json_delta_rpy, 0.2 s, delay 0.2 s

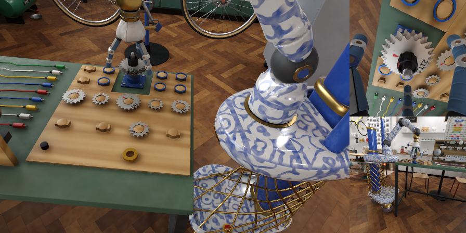R 478 -231 948, 0 0 -100, 31 95 0, 142, tips 0 -81 147, 69 40 147, -69 40 147. Base. Camera 460 484 1401, -15 -69 -71, -99 13 8

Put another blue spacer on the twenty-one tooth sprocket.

{"arm": {"position": {"x": 0.1, "y": 0.0, "z": 9.7}, "grip": 0.94, "thumb": {"thumb_x": 0.0, "thumb_y": 11.9, "thumb_z": -0.1}, "index": {"index_x": -7.0, "index_y": -4.9, "index_z": 0.2}, "middle": {"middle_x": 7.1, "middle_y": -3.6, "middle_z": 0.3}}}
